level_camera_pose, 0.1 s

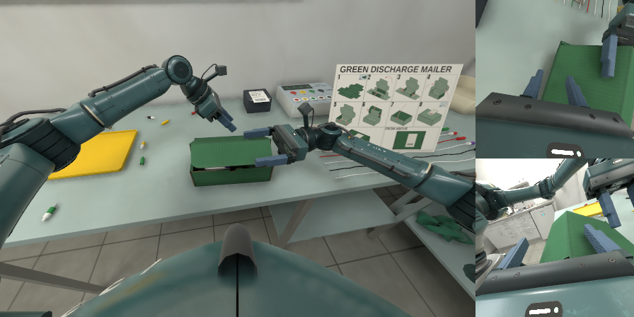R 41 285 318, -98 0 -20, -20 9 98, 110. L -24 306 457, 60 79 12, 21 -2 -98, 45. Base. Head 0 46. Camera 440, 0 72 70, 100 0 0
R510571329402500480480509598110 L494576364560579512521498402045 B500500500 E500500

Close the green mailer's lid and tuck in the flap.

L498585371547588510521500402045
